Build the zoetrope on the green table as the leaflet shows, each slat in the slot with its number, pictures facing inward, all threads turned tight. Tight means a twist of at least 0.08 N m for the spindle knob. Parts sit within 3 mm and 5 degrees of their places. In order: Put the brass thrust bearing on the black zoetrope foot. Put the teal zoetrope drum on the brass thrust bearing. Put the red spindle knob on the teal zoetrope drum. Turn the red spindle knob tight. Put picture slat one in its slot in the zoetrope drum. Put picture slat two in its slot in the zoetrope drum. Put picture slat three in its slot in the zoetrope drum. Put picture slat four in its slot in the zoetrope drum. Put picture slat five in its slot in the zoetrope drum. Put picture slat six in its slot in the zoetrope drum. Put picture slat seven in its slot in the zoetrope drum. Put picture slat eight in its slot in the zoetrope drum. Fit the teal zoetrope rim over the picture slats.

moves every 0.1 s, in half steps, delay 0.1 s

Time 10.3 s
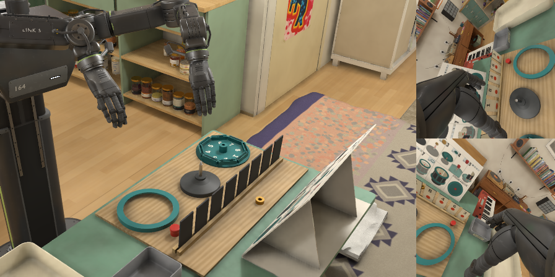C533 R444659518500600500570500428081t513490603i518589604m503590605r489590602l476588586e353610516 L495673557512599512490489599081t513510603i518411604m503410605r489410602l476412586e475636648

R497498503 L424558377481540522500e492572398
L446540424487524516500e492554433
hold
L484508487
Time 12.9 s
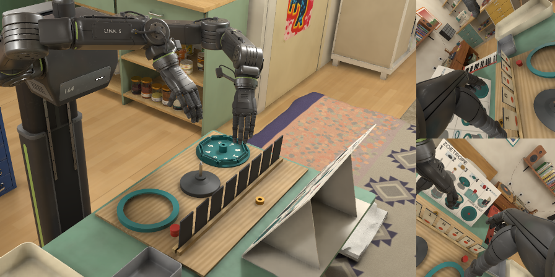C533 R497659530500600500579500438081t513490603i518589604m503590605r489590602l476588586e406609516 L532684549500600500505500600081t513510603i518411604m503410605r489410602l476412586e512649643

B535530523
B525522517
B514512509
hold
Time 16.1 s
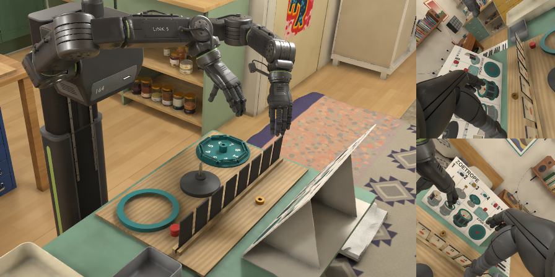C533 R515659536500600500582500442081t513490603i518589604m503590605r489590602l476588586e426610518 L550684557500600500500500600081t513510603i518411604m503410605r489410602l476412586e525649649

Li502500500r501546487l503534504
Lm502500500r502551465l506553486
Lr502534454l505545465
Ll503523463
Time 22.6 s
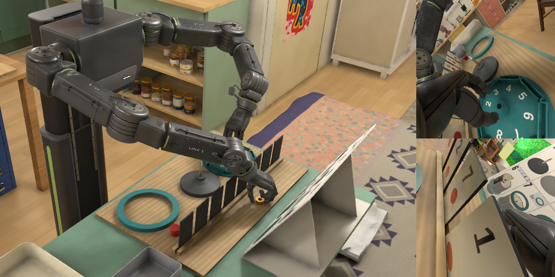C533 R544737537500600500598500518028t513518605i520559605m505558605r492534556l482533550e451669527 L524722590500600500553500585035t513485604i520437605m505437605r492466556l482467550e520665678

Rt500505500i500495500m500495500
Rt500506500i500495500m500495500
Rt500507500i500495500m500495500
Rt500502499i500495500m500501500
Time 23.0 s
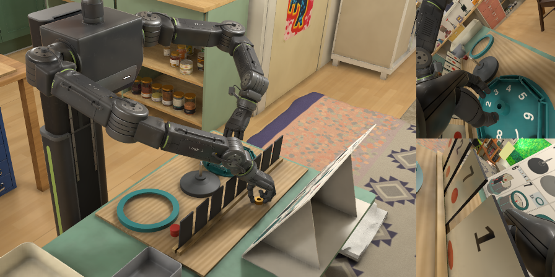C533 R544737537500600500598500518022t513519605i520554606m505554606r492534556l482533550e451669527 L524722589500600500553500585035t513485604i520437605m505437605r492466556l482467550e520665678

Rt500505499i500499500m500499500
Rt500511497i499497498m500496498r500500499
Rt501517496i499495498m500493498r500500497l500500498
Rt502520495i499493498m500492497
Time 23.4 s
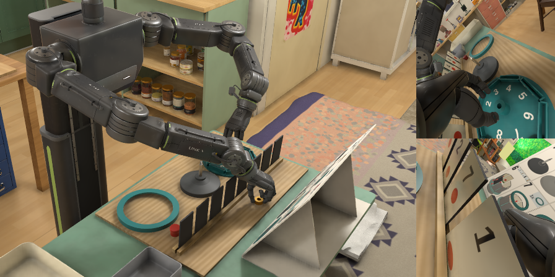C533 R544737537500600500598500518020t512521605i520552605m505553605r492534555l482533549e451669527 L524722589500600500553500585035t513485604i520437605m505437605r492466556l482467550e520665678

R496498501 L497504500
R496482501i499492498r500500498l501500498 L499528498
R496458501m499492497r500500498 L499556498
R497420500t501517495i498492497r500500498l501500498 L497570500
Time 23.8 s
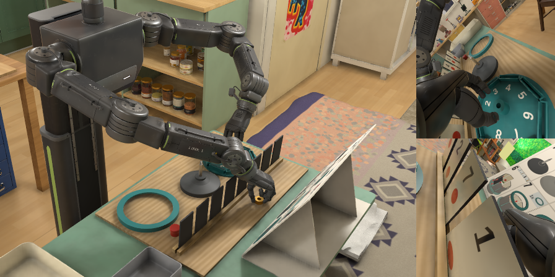C533 R544736537500600500598500518018t513522605i520553606m506554606r492534552l483533547e451669527 L524724589500600500553500585035t513485604i520437605m505437605r492466556l482467550e520666678

R496384501 L497566500500502500500t500497500i500503500m500502500
R494358499r500500498l500500498e490418472 L496546501t500495500i500505500m500505500
R486348505e485408472 Lt500495500i500505500e499516491
R455372517500504500500e465404456 Lt500495500i500503500m500505500
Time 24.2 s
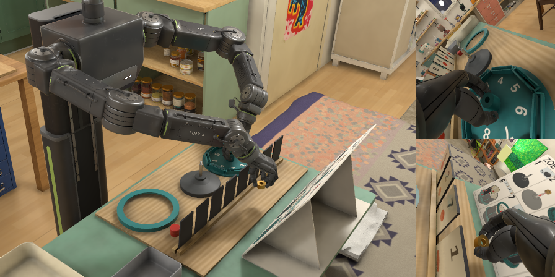C533 R544719537500600500598500518018t513522605i520553605m505554606r492533550l483533545e449660522 L524734589499600500554500584029t513482604i520440605m505440605r492466556l482467550e520670676

R415408535500510500500r500501498l500501499e444402441 Lt500496500i500499500m500505500e504494492
R377450547501514502500e428410436 Lt500496500m500502500
R354480556503516500500e424422441 Lt500499500i500501500
R344498560503516500500 Lt500495499i499505499m500502499r500500499
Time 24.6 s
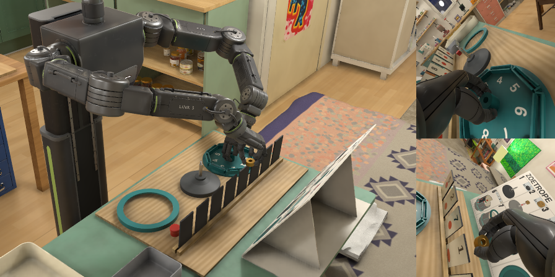C533 R532705542501600499599499513018t513522605i520553605m505554606r492534548l482534544e442644514 L524734589499600500554500584025t513478605i520440605m505443605r492466556l482467550e520670676

R344506563503518500500r499501499l500501499 Lt501490497i499507499m500505498r500500497l501500498
R355514558502516503500
R375522551502516503500
R409534537 Li499506499m500505499r500500498l501500498
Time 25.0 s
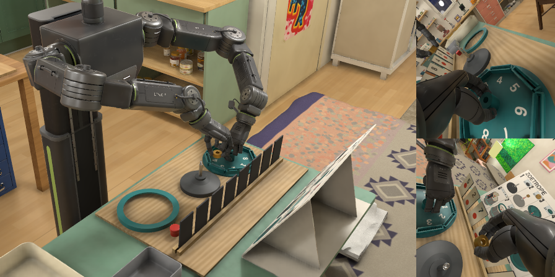C533 R507707552501600500600499503018t513522605i520553605m505554606r491535548l482535543e429637505 L524734589500600500554500584022t512477604i520442605m505444605r492466553l482467548e520670676

R441542524501506502500e493524490 Lt501491498r500500498
R469536512e503522498 Lr500500498l500500498
R486522505e502508499
Re504506502 Lt501490498r500500498l500500498
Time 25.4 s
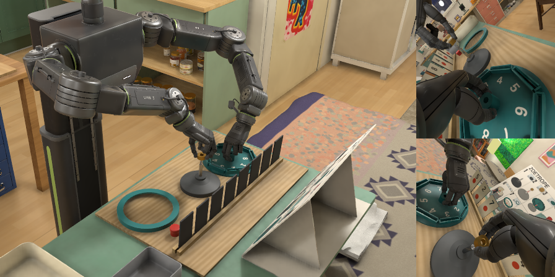C533 R500712555500600500600500500018t513522605i520553605m505554606r491535547l482535543e428640504 L524734589500600500554500584022t512478604i520443605m505444605r492467551l482467546e520670676

hold
hold
Lr500499498l500499499
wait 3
R498500501 Lr500499499l500499499
hold
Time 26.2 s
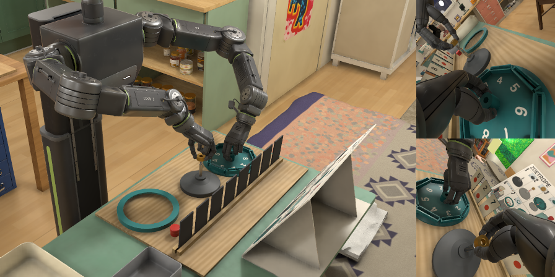C533 R500713555500600500600500500018t513522605i520553605m505554606r491535547l482535543e428640504 L524734589500600500554500584022t512478604i520443606m505444605r492465548l482465543e520670676

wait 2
R497502500 Lr499499499
R498506501
R498508501
R498510501
